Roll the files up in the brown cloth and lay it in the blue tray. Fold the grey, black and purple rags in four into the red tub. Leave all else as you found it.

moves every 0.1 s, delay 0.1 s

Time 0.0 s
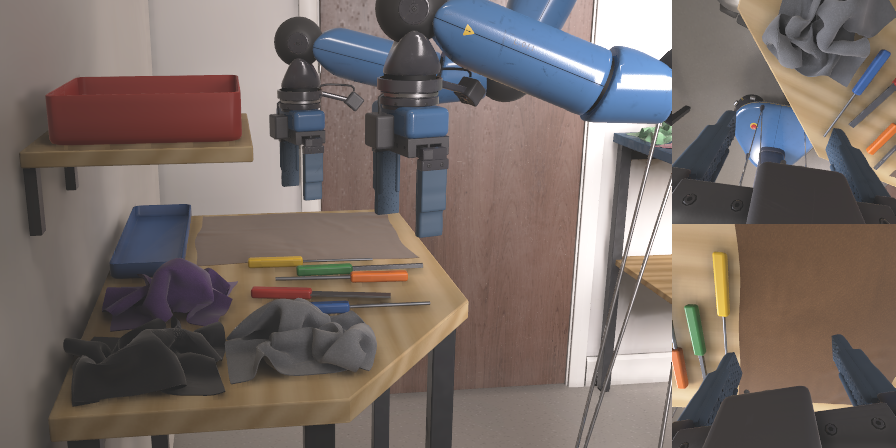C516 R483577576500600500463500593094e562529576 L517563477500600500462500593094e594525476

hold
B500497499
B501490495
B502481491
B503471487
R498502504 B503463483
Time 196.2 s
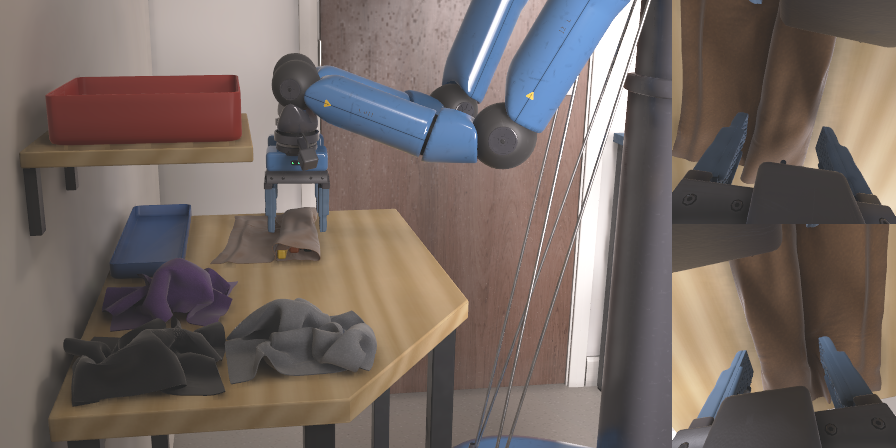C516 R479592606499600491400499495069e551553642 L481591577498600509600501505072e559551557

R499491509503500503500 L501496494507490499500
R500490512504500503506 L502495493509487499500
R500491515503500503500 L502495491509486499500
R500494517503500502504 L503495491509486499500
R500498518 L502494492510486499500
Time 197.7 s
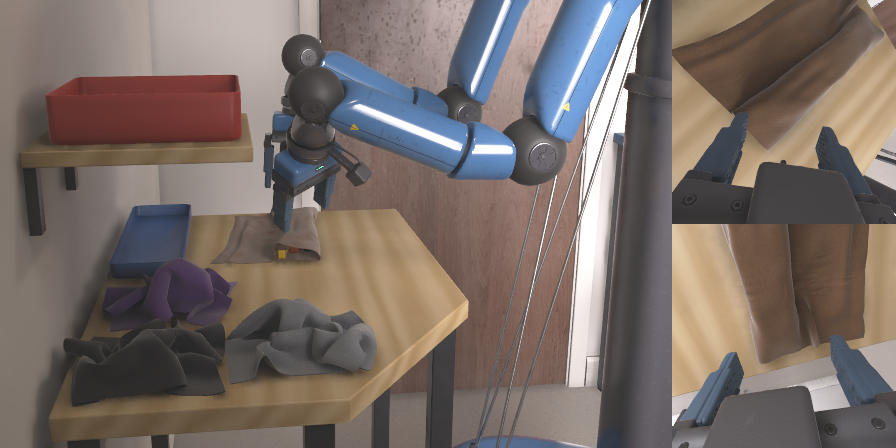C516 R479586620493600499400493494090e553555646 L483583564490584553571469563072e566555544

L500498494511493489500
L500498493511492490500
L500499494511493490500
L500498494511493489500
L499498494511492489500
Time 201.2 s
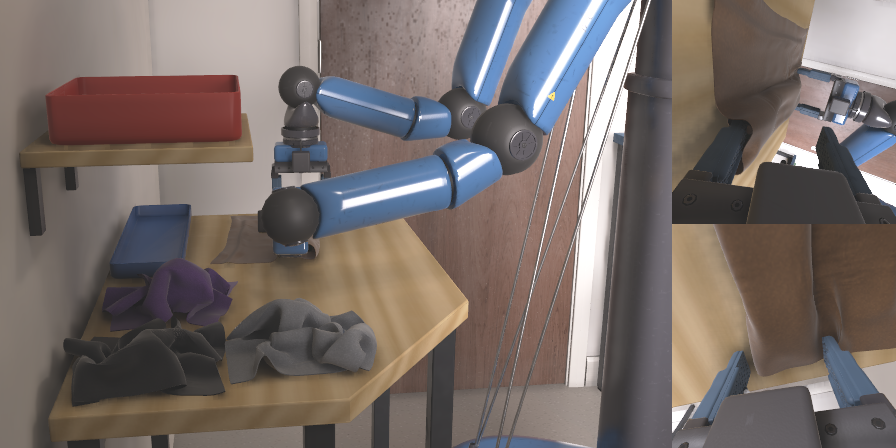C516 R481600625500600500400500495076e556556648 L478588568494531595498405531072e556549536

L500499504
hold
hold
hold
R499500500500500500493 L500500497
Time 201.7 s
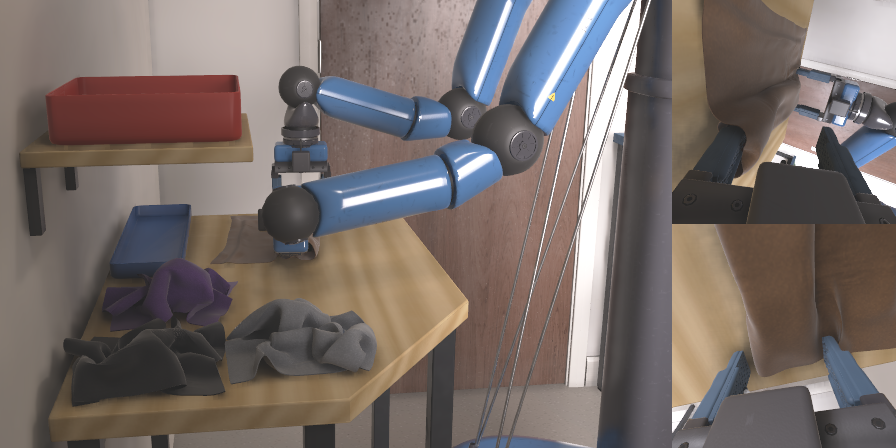C516 R481600625500600500400500495076e556556648 L478588569494531595498405531072e556550536

L501500493
R498500500 L501500490
R497500499 L500500487
R497500499500500500493 L500499486
R497500500 L501499486
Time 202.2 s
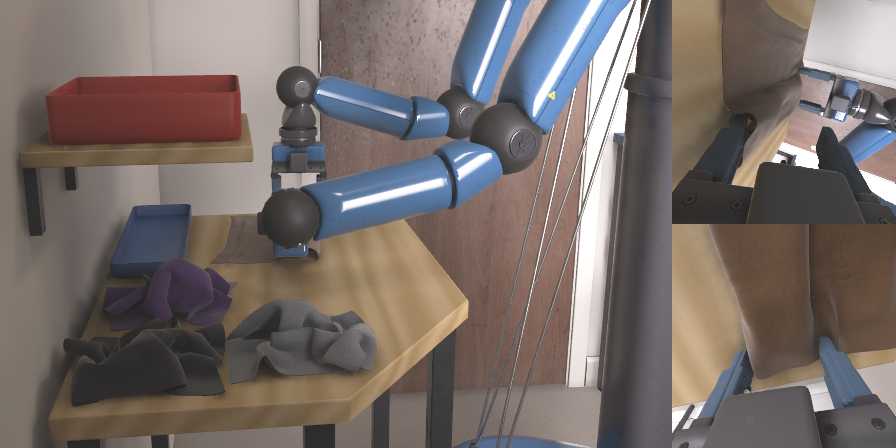C516 R480600625500600500400500495063e555556648 L479588564494531595498405531072e555549534

R497499500500500500493 L501498486
R497499500 L501497486
R498500500500500500493 L501497487
R498500500 L502497488
R498500500500500500493 L502497490
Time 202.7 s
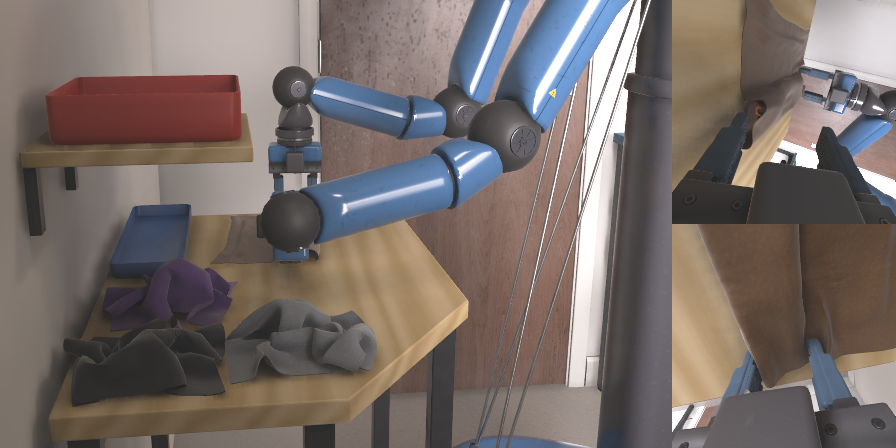C516 R478600625500600500400500495048e554555647 L479587557494531595498405531072e554547531

L501497493
R500500500500500500493
L500499499
R501500500500500500493
hold
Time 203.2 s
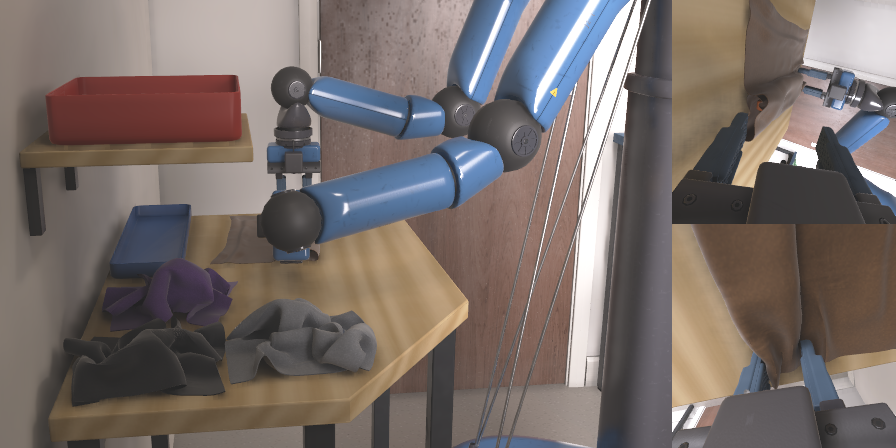C516 R478600625500600500400500495028e553555647 L479586554494531595498405531072e554547530

R500499500500500500493
R500499500
R500500500500500500493
hold
R500500500500500500495
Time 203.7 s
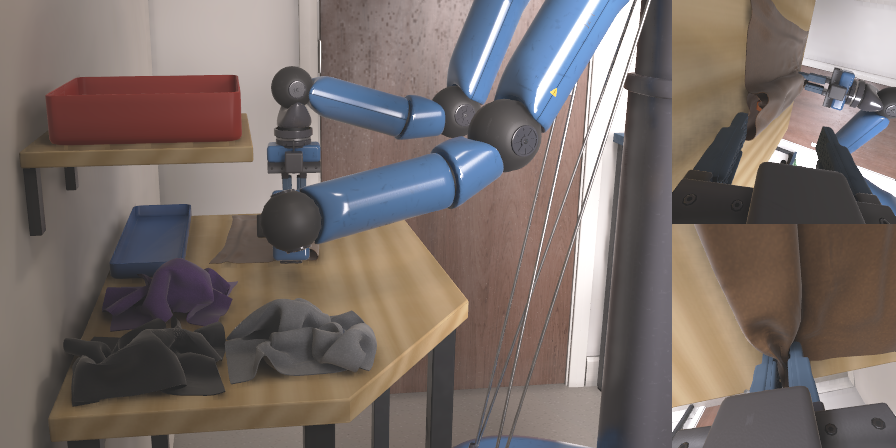C516 R478600625500600500400500495013e553555647 L479586554494531595498405531072e554547530

hold
R501500501500500500497
hold
R500501500
hold
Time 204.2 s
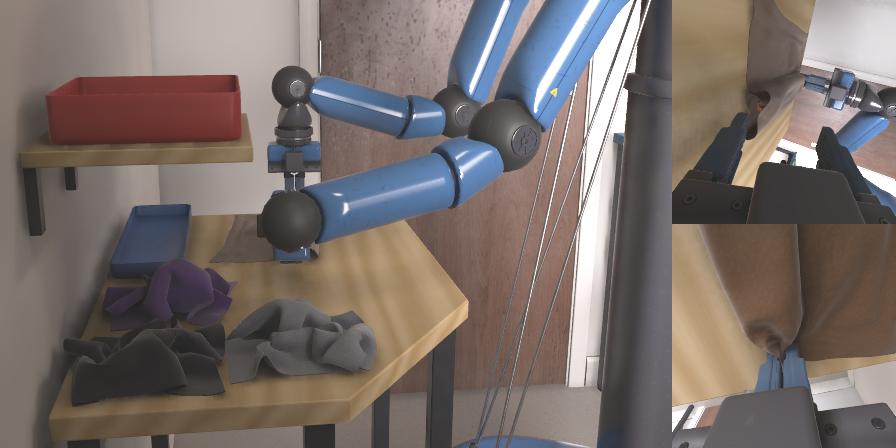C516 R478600625500600500400500495006e553555647 L479586554494531595498405531072e554547530

R500500500500500500497
hold
hold
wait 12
L501500500498502502500
L501499500496504505500
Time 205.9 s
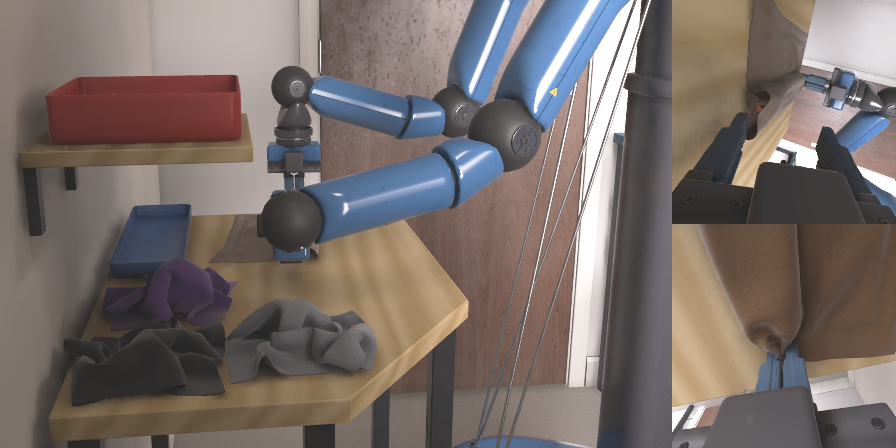C516 R478600625500600500400500495006e553555647 L479586554494531595498405531072e554547530

L502498500493506509500
L503498500491508511503
L503498500491509511500
L502498499491509511504
L502498499491509511500
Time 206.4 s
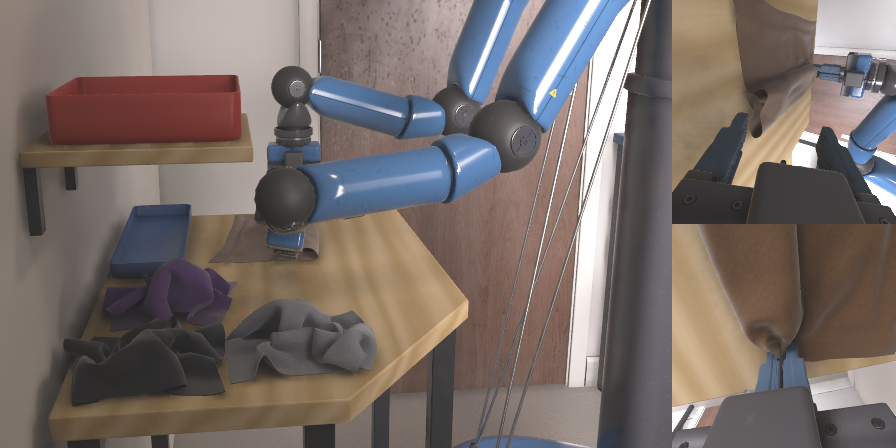C516 R478600625500600500400500495006e553555647 L481585554500543590518411542072e554547531

L502498500491509511505
L502498499491509512500
L502498499491509512500
L502498499491509511500
L502498499491509511504
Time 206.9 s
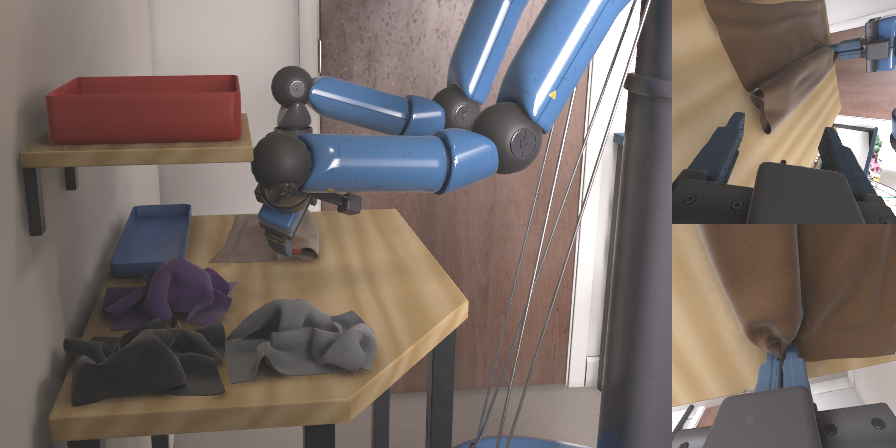C516 R478600625500600500400500495006e553555647 L482584553503559581545427551078e555548533

L501498499491509511500
L501498500490509511500
L501499501490510510500
L501500501490510509500
L501501503490510508500
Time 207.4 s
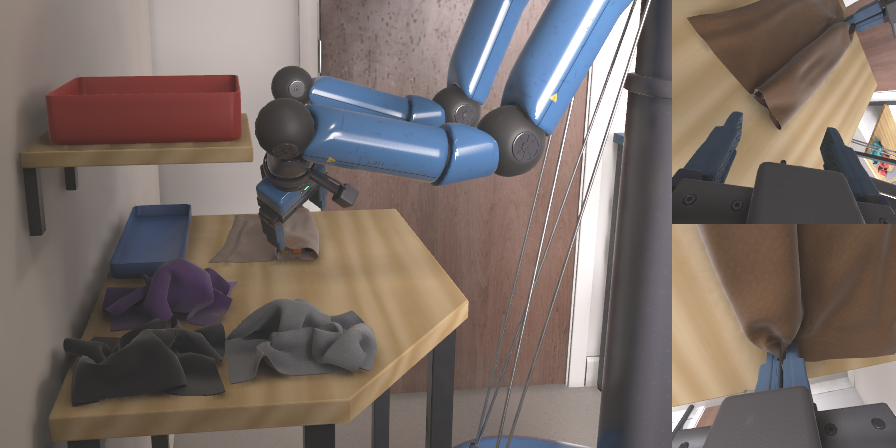C516 R478600625500600500400500495006e553555647 L482584553503573568567448553082e557550536

L500502504489510508500
L500503504489511507500
L500503504489511507500
L500502505488510507500
L499502505488510507500
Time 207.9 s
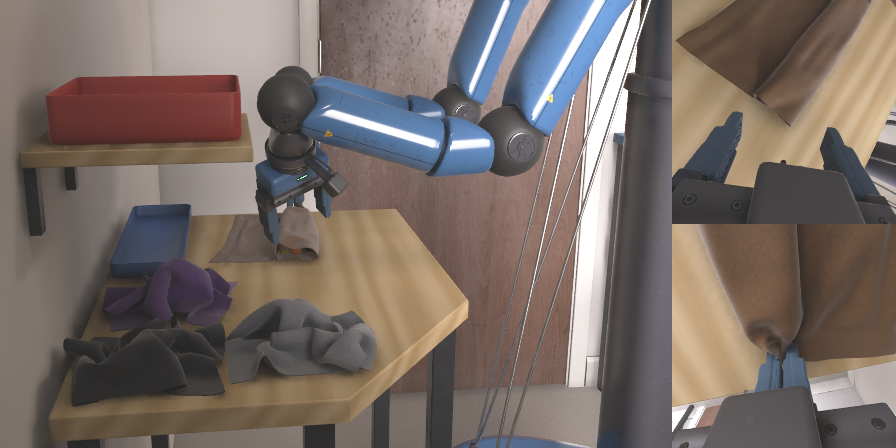C516 R478600625500600500400500495006e553555647 L482585555503586551584470546082e557551541

L499503504489511507500
L500503504489511507500
L500502504489511507500
L499502505489511507500
L499502505489510507500
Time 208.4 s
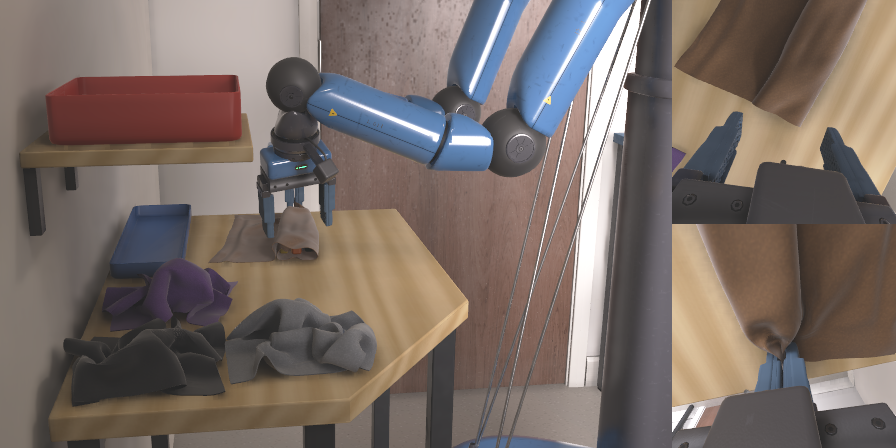C516 R478600625500600500400500495006e553555647 L482586557499595530595491531082e559552546

L499501504488510508500
L499502504488511507500
L498501504489510507500
L499501504491508506500
L499503503494506503500
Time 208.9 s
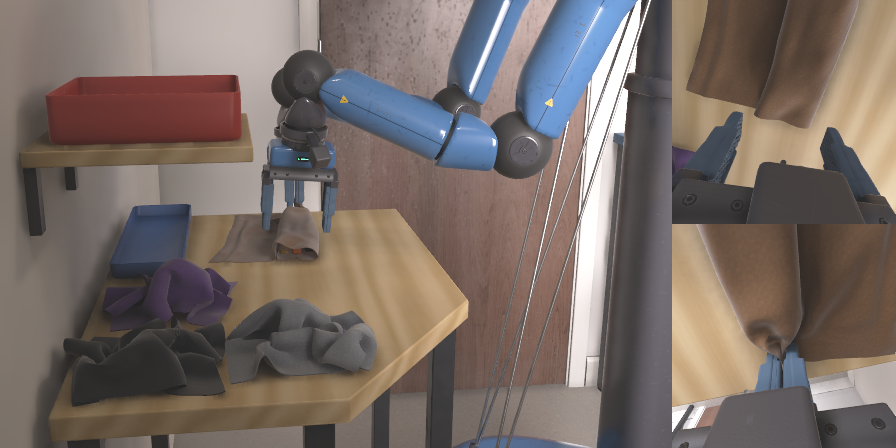C516 R478600625500600500400500495006e553555647 L481587560489599509599510511082e564554551

L499512504496503497500
L499521505496500491500
R500501500 L499523505497500491500
L500521503498500493500
L501514502499500496500
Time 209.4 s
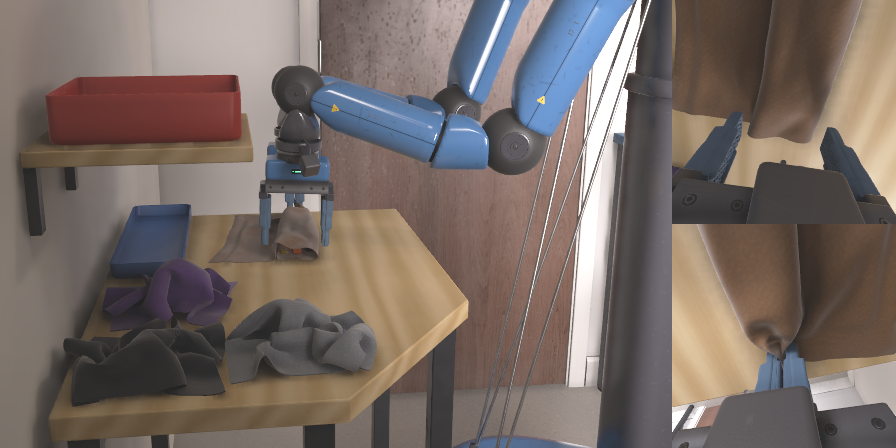C516 R478600625500600500400500495006e553555647 L481595562497600501600503505082e561553553

L500507501
L500503500
hold
hold
L500499500500500500493
